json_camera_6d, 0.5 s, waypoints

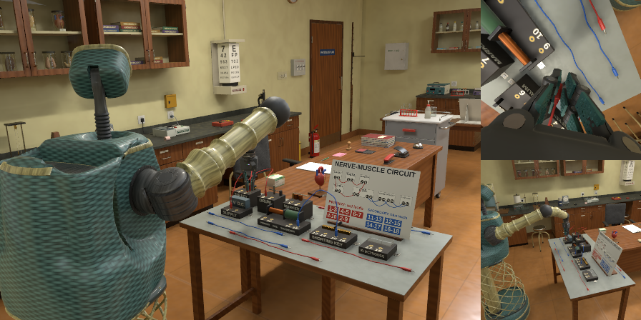R 47 127 2081, 4 96 27, -100 2 7, 11. Base. Camera 817, -4 -97 -24
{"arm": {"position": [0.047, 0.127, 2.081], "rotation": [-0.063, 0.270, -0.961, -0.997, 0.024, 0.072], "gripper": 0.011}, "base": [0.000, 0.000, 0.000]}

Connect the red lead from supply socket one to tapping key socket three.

{"arm": {"position": [-0.016, 0.072, 2.190], "rotation": [-0.418, 0.599, -0.683, -0.882, -0.087, 0.463], "gripper": 0.000}, "base": [0.000, 0.000, 0.000]}
